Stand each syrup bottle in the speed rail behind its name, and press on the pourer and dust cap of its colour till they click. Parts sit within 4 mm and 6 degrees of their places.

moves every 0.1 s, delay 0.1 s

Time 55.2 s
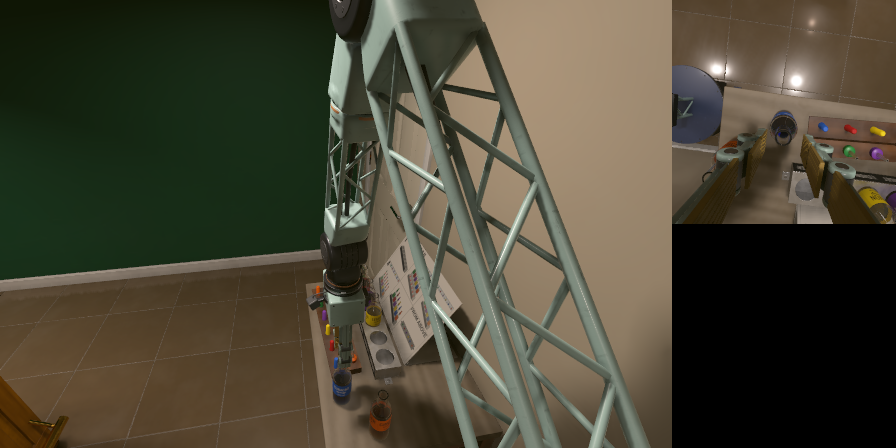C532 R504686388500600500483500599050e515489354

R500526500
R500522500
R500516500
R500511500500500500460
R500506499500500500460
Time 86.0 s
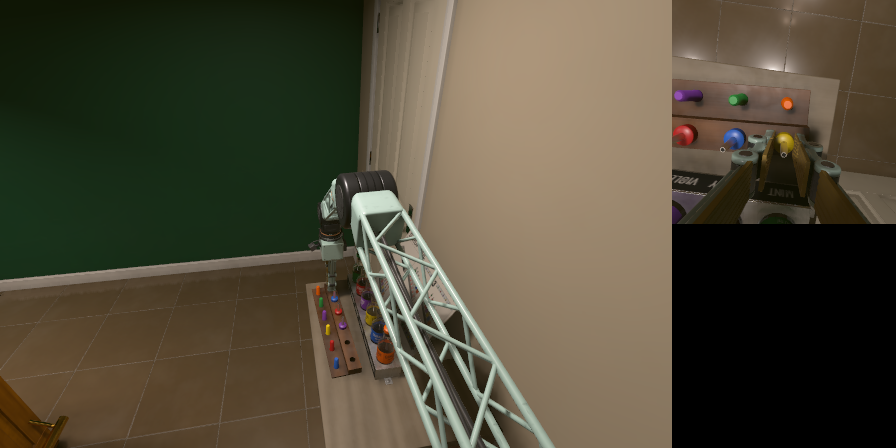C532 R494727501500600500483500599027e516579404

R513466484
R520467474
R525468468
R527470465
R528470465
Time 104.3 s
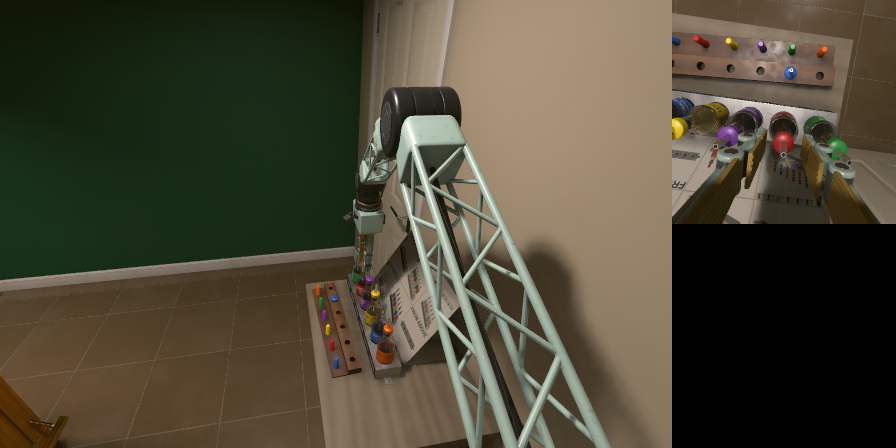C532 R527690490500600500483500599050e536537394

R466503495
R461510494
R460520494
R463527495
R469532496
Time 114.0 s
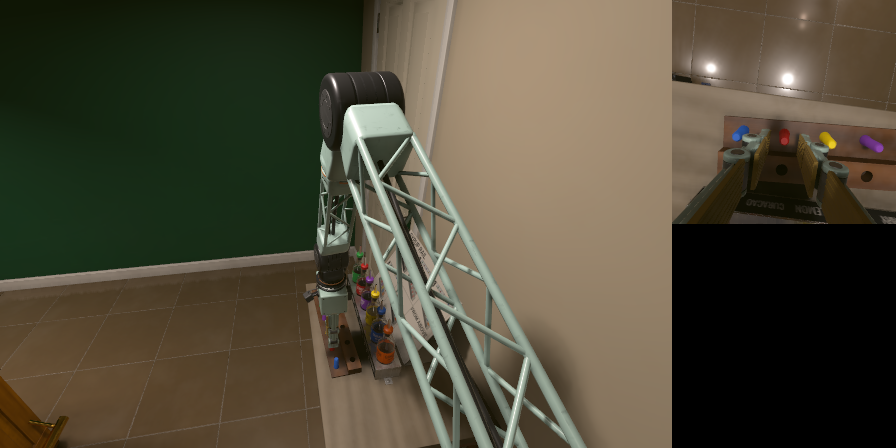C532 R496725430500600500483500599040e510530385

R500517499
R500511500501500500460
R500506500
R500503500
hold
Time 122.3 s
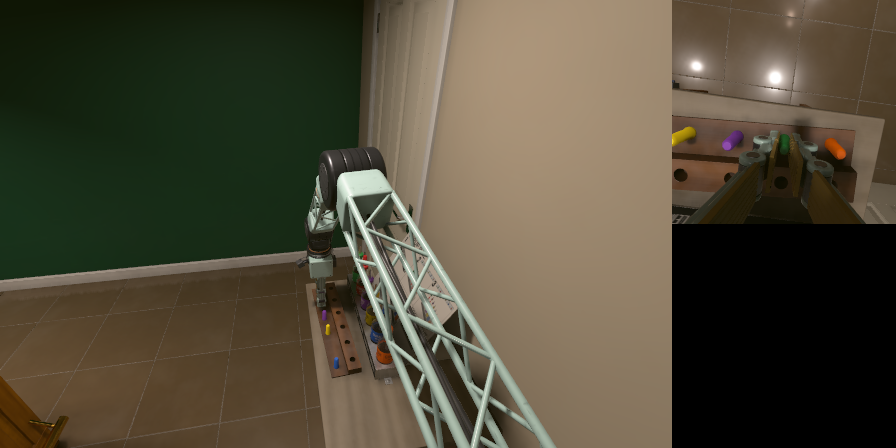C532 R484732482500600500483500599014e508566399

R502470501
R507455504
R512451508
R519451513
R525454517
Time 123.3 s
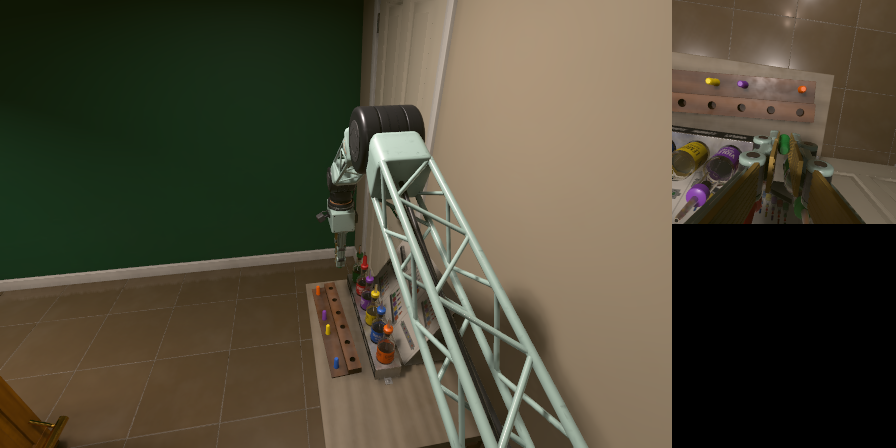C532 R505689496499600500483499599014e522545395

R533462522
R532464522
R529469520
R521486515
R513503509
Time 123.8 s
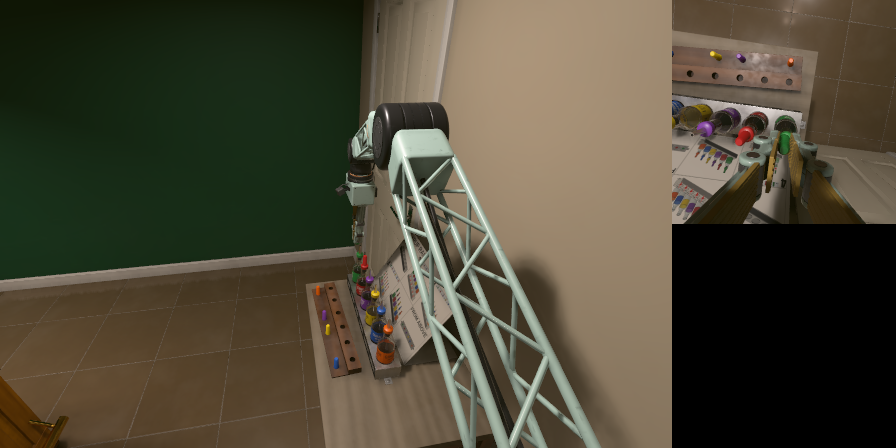C532 R520672506499600500483500599014e533544397

R506509505
hold
hold
hold
hold
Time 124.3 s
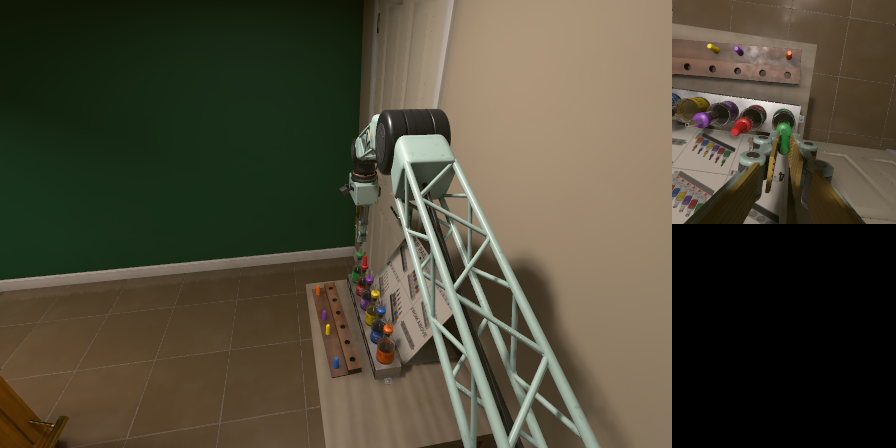C532 R524672509500600500483500599014e535547398

hold
R500507500
R499514500
R499519500
R500519500
R500520500
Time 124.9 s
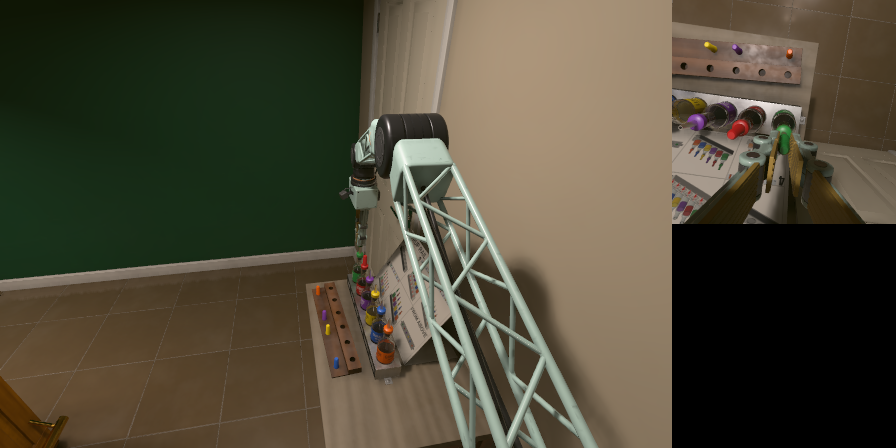C532 R523677508500600500483500599014e535550399

R500521500
R500516500
R500510500
R500508500
hold
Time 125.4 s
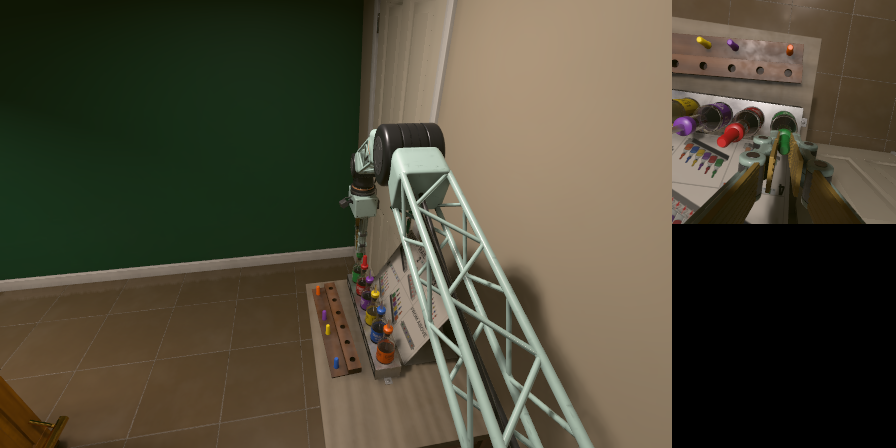C532 R523685509500600500483500599014e535554401

hold
hold
hold
R500504499500500500525
R500500499
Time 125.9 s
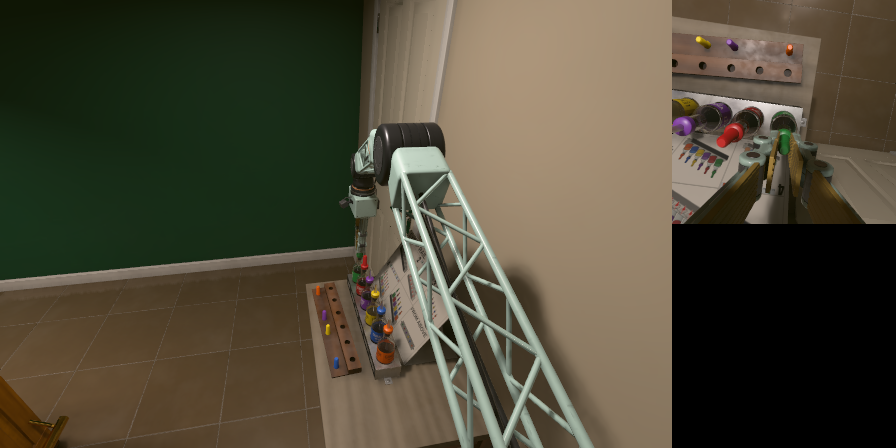C532 R523685509500600501483499599014e535554401

hold
hold
R500499500
hold
hold
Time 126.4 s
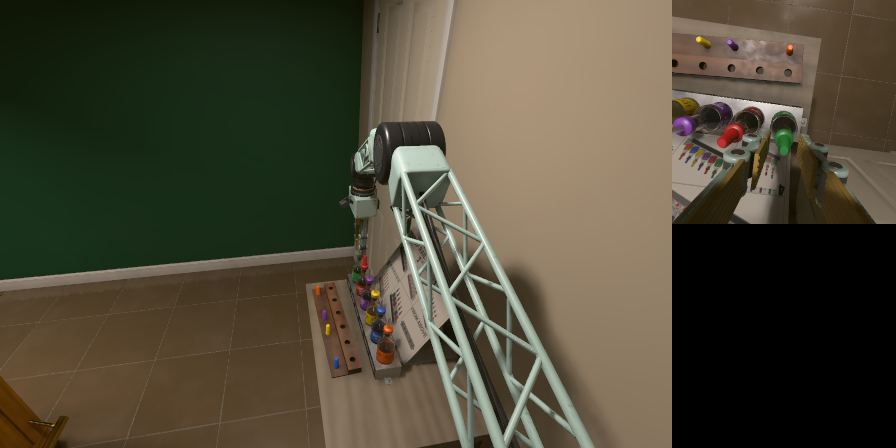C532 R523685508500600501483499599040e535553400

hold
R487499498
R472500495
R459506492
R455514491
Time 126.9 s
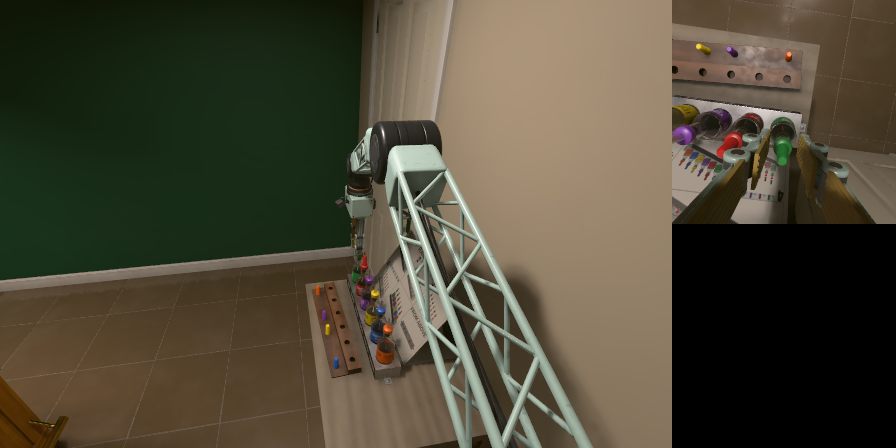C532 R518685507500600500483499599040e531552400

R456525491
R459533491
R462537491
R462537492
R464537492500500501500
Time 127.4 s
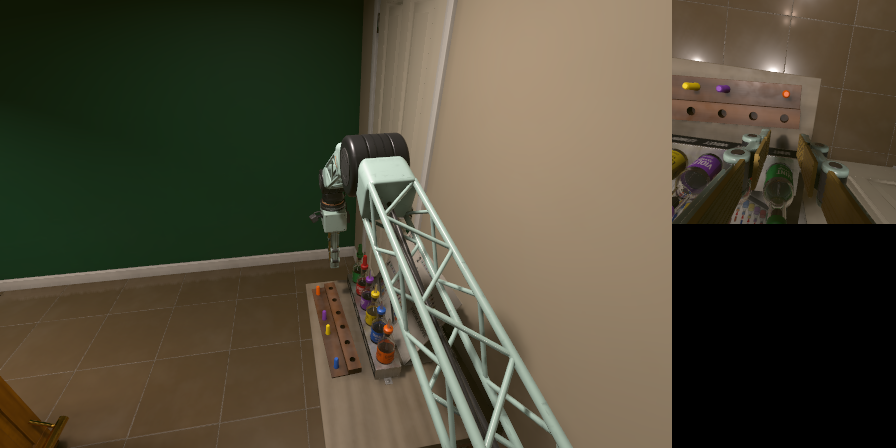C532 R497697503501600500483500599040e517560400

R467537493
R478533495
R489525497
R497514499
hold
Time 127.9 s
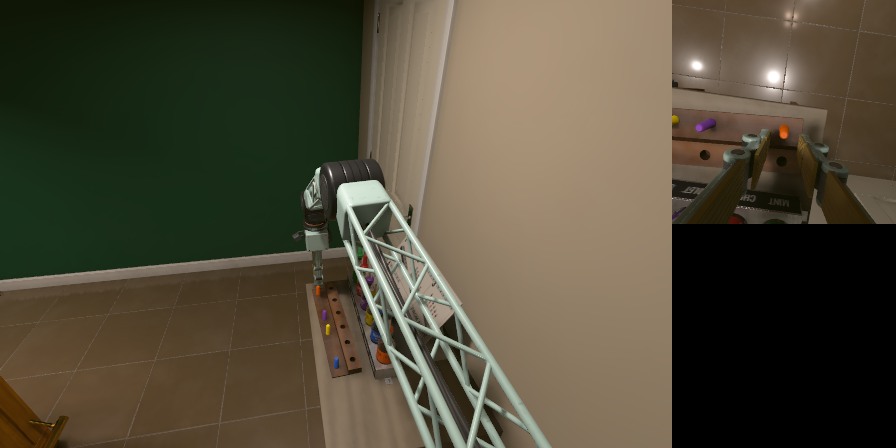C532 R481717499501600499483501599040e508573401

hold
hold
hold
hold
R501511500
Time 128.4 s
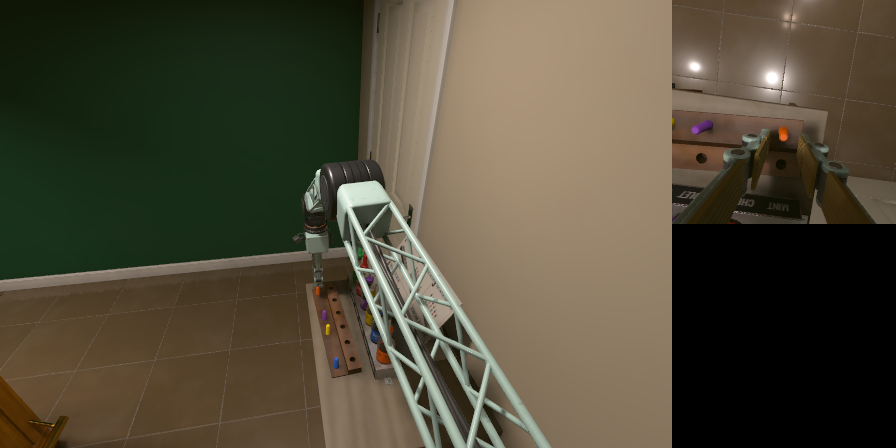C532 R480718499500600500483500599040e508573401

R501523500
R500530500
R499526500
R500518499
R500512500501500500460
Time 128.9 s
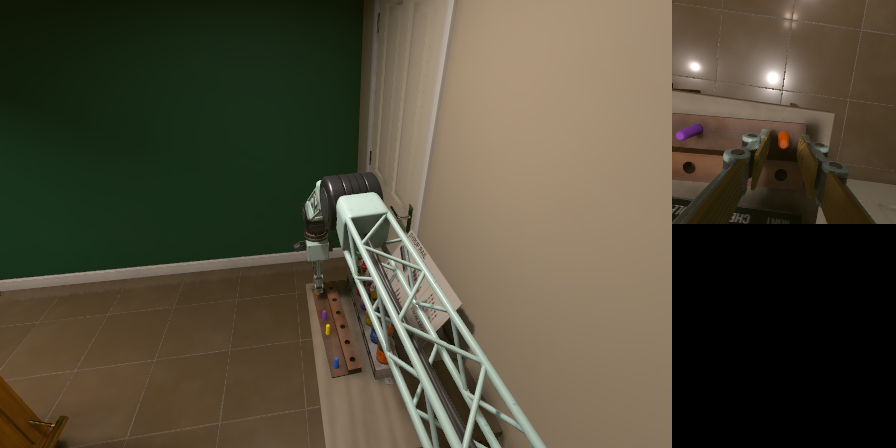C532 R481728499500600499483501599040e507582403

R500505500
R500502500
R500501500
hold
hold
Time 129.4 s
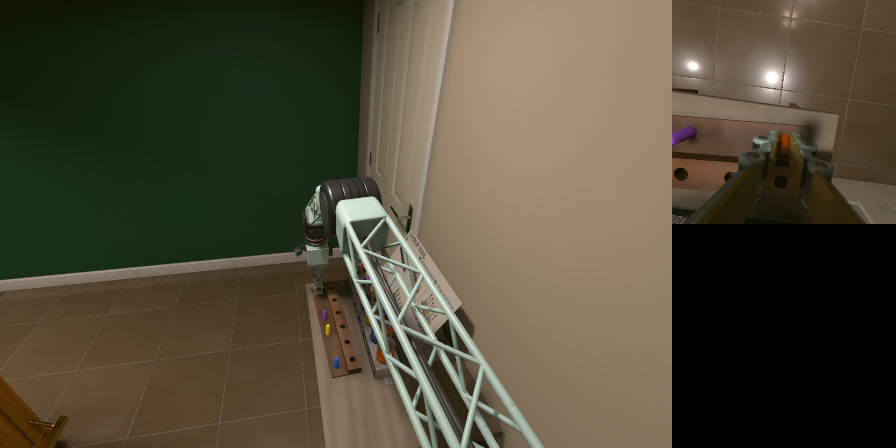C532 R481732499500600500483500599015e507584403

hold
hold
R501487499
R503474496
R510467485
R518471474
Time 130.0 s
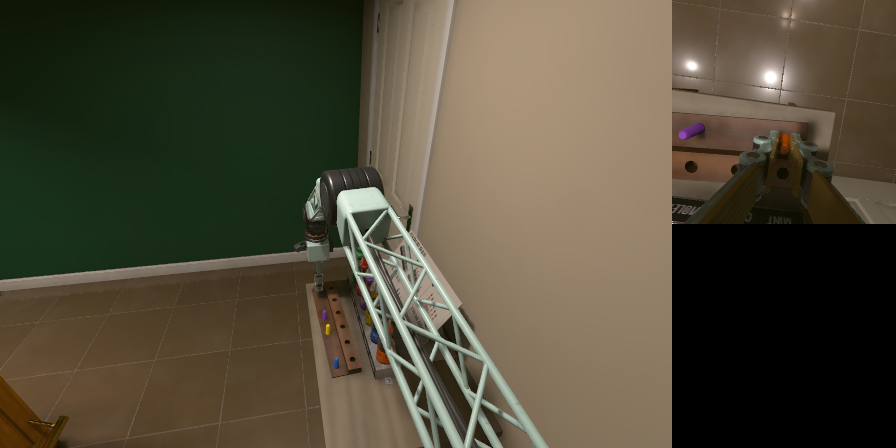C532 R482725497500600501483499599014e508577402

R524473466
R527472462
R527474460
R527474460
R528473461
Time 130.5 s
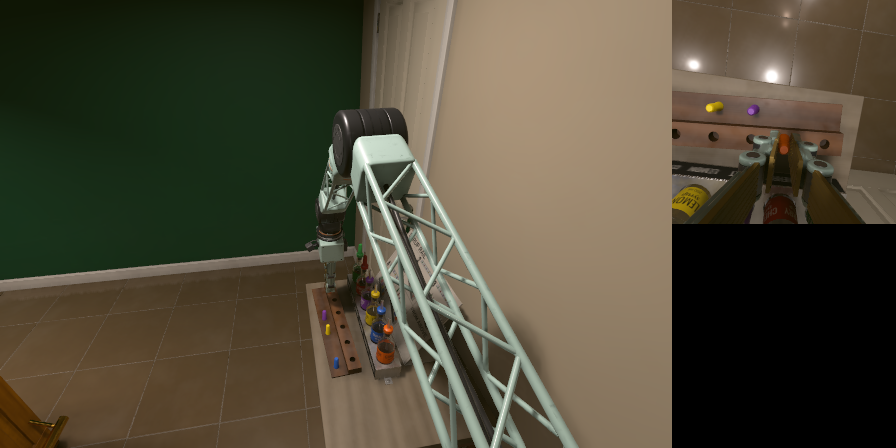C532 R495710478499600503483497599014e515546394

R528473461
R527474460
R527475461
R527475461
R527474461
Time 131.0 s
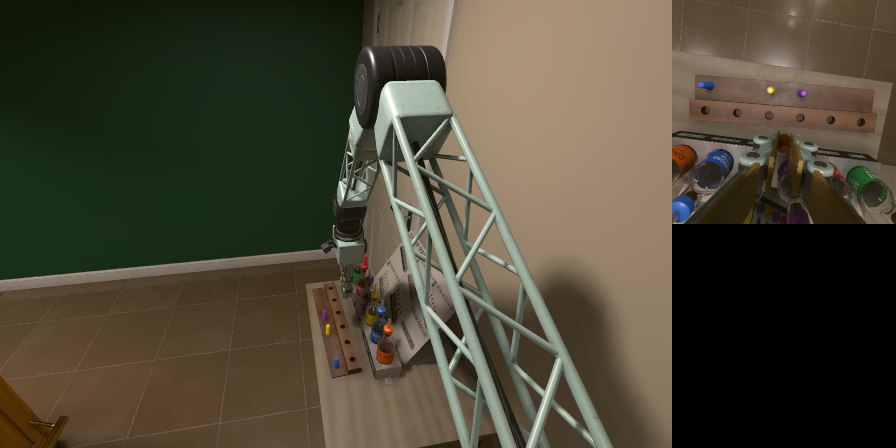C532 R509697459499600503483497599014e524521383

R528474461
R528474461
R527474461
R527474461
R528474461
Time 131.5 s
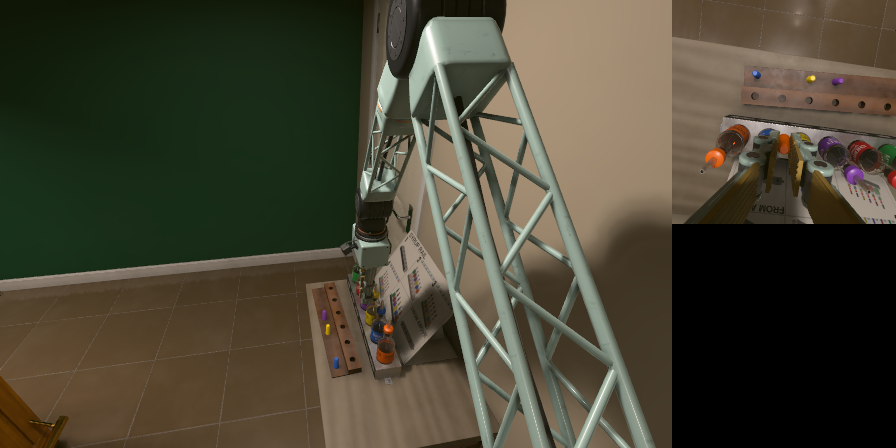C532 R525681436499600503483497599014e534501370

R527475461
R525477464
R522482469
R516496479
R509508489
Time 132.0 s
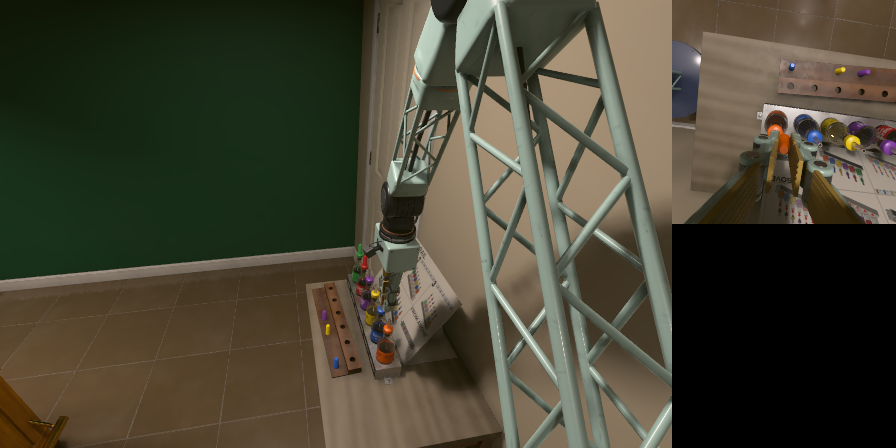C532 R538670417499600502483497599014e543485355

R503510496
hold
hold
hold
hold
hold
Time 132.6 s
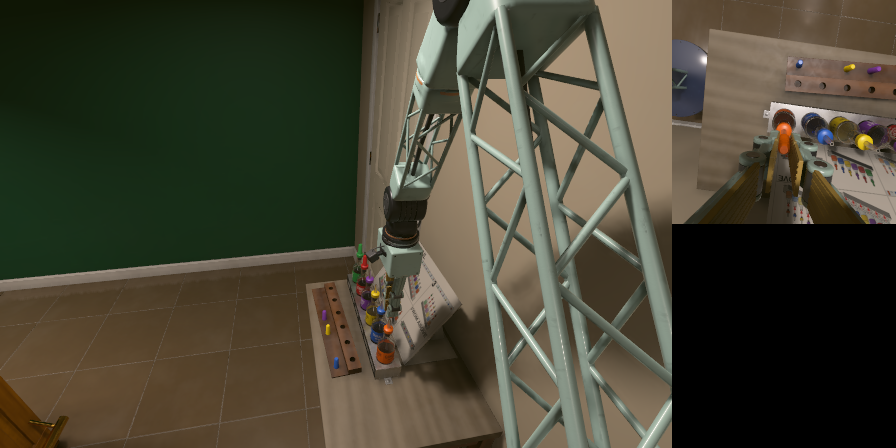C532 R540672415500600500483500599014e544485356

R500507500
R500514500
R500519501
R500520500
R500520500
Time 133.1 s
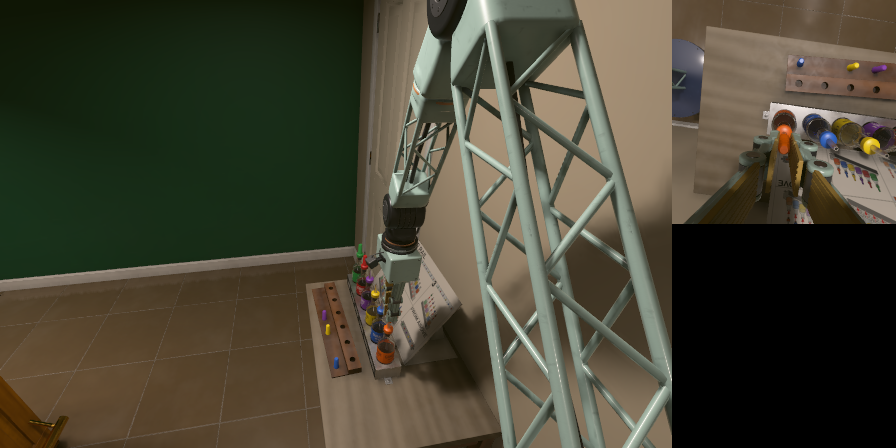C532 R540679415500600500483500599014e543489360

R500519500
R500515499
R500510500
R500508500
hold
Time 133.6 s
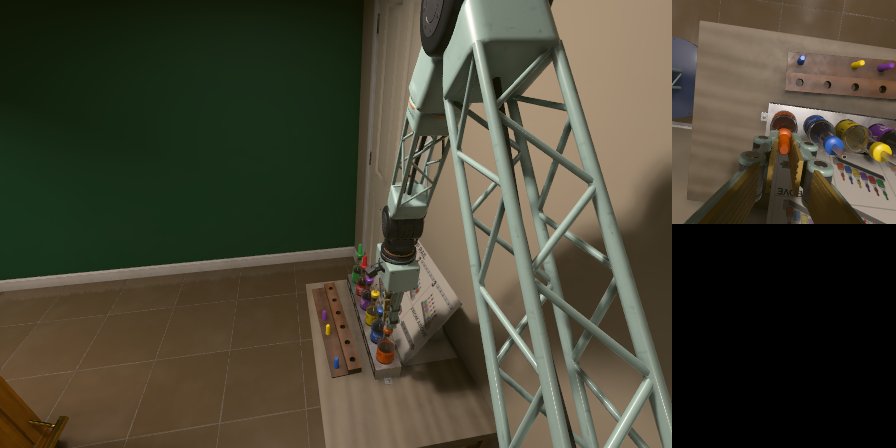C532 R540685415500600500483500599015e543494365

hold
hold
hold
R500502500500500500525
R500498500
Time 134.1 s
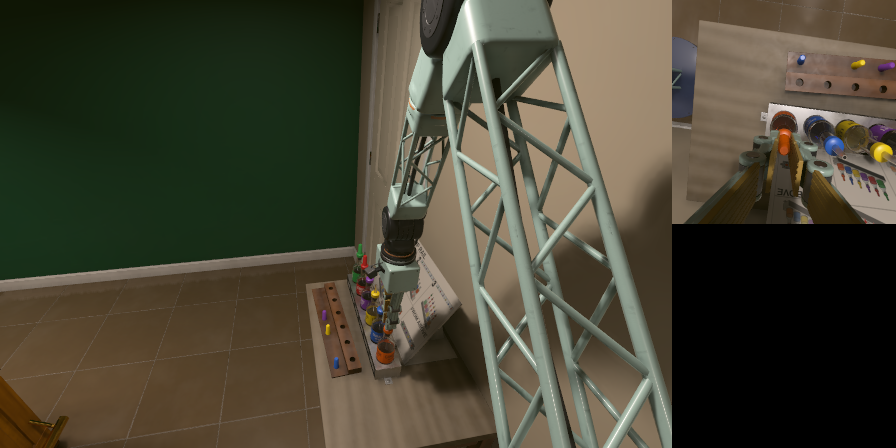C532 R540686415500600500483500599014e543494365

hold
R500498500
hold
hold
hold
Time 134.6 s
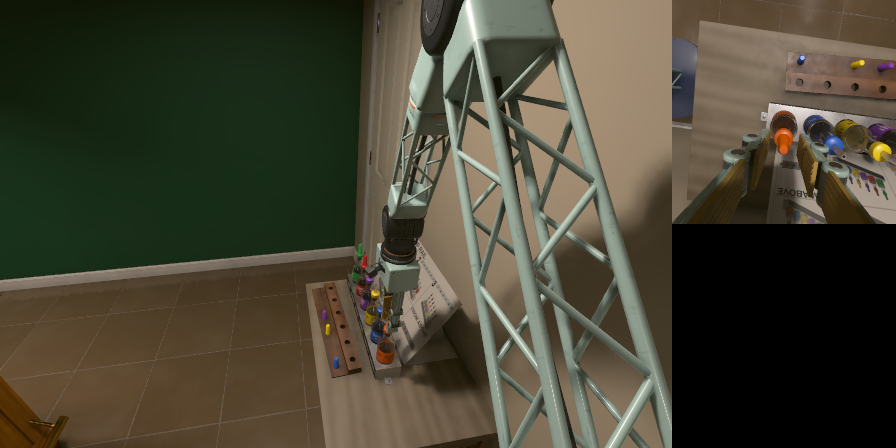C532 R540685415500600500483500599040e543494364

hold
R488499498
R474499496
R460505496
R455513497
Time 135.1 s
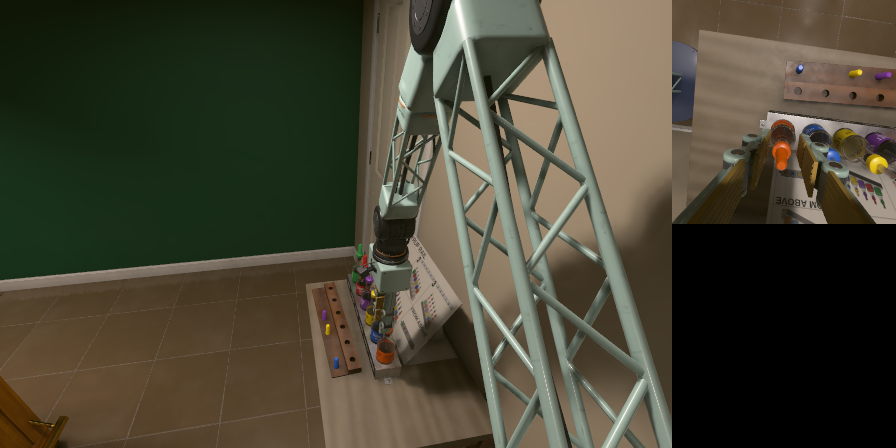C532 R533685414500600500483500599040e540493364

R455524498
R458531500
R461534502
R464536502
R469540501
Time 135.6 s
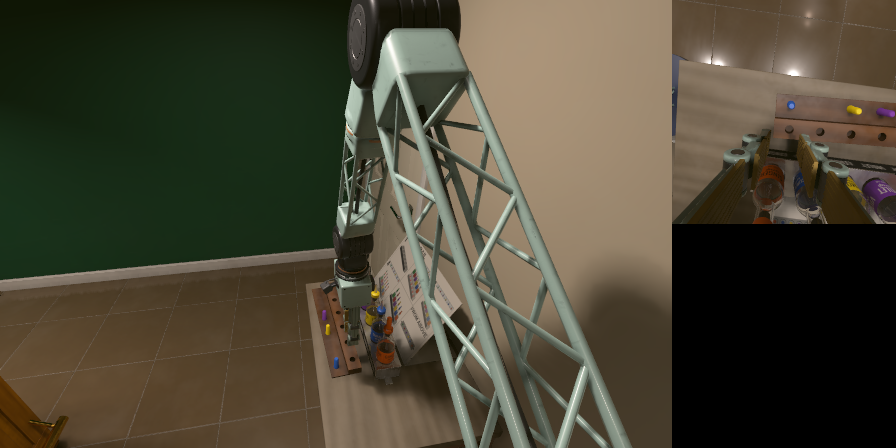C532 R511698413501600500483501599040e521504370

R476542501
R486536500
R494526500
R499514500
hold
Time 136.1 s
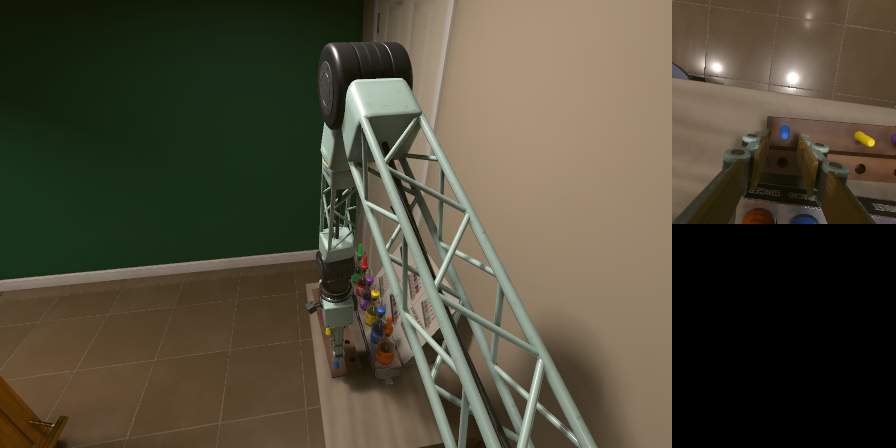C532 R500718413501600499483501599040e510520379

hold
hold
R500512500
R499523500
R499528500
